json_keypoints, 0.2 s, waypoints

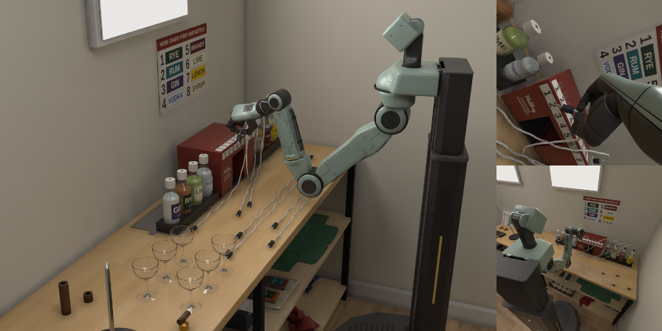R 666 -151 259, 22 -53 -82, 97 6 22, 0, tips 23 44 129, 25 64 131, 8 54 80, -14 51 71. Base. Camera 155 2368 1125, 17 -91 -37, -98 -19 0
{"arm": {"points": [639.0, -88.1, 357.6, 655.8, -152.0, 256.9, 675.3, -150.8, 261.4], "thumb": [22.8, 43.6, 128.6], "index": [25.2, 64.0, 131.1], "middle": [8.3, 53.5, 79.7], "ring": [-13.6, 50.6, 70.7]}, "base": [0.0, 0.0, 0.000]}

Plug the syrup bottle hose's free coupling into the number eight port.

{"arm": {"points": [643.5, -125.9, 366.9, 658.6, -201.2, 274.1, 678.5, -199.4, 278.2], "thumb": [22.6, 46.9, 127.0], "index": [25.7, 60.1, 128.6], "middle": [8.2, 53.1, 80.1], "ring": [-13.5, 50.6, 71.0]}, "base": [0.1, 0.0, 0.000]}
